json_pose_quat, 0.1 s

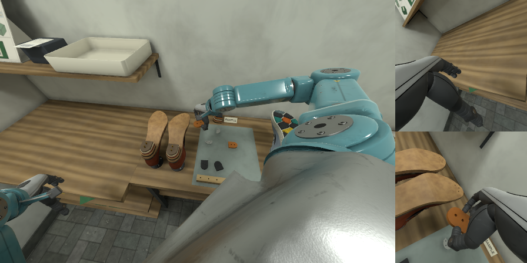R 414 -347 188, 1 9 -100, 95 -31 -2, 23, tips 17 21 107, 17 72 107, 6 45 63. L 482 184 187, 0 0 -100, -100 0 0, 96, tips 15 12 123, 21 -106 124, 4 -106 125. Base. Head -42 49. Camera 109 -52 628, 48 -44 -76, -67 -74 0
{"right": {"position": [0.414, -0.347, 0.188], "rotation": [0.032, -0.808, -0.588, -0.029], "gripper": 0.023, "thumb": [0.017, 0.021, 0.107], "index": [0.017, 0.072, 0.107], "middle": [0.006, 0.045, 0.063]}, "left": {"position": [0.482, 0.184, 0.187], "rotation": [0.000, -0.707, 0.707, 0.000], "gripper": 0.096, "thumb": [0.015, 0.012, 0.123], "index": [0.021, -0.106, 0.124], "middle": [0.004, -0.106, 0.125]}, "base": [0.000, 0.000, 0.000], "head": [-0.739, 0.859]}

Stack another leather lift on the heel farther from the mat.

{"right": {"position": [0.444, -0.329, 0.203], "rotation": [0.037, -0.696, -0.716, -0.028], "gripper": 0.008, "thumb": [0.017, 0.030, 0.104], "index": [0.019, 0.062, 0.104]}, "head": [-0.737, 0.859]}
